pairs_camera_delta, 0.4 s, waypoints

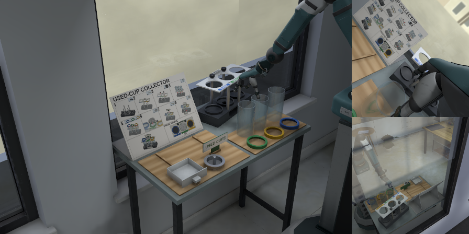R 328 -110 1897, 3 86 50, -81 -27 51, 72, tips 15 -12 123, 15 106 124, 6 43 74. Base. Camera 1077, -3 -87 -50

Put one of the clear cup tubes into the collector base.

position x=+2 y=+20 z=-1 rotation rx=+0.0 ry=-0.6 rz=-0.2 grip=-1 thumb thumb_x=+0 thumb_y=+1 thumb_z=+1 index index_x=+0 index_y=+0 index_z=+0 middle middle_x=+0 middle_y=+0 middle_z=+0 | base forward=+0 left=+0 turn_left=+0.0
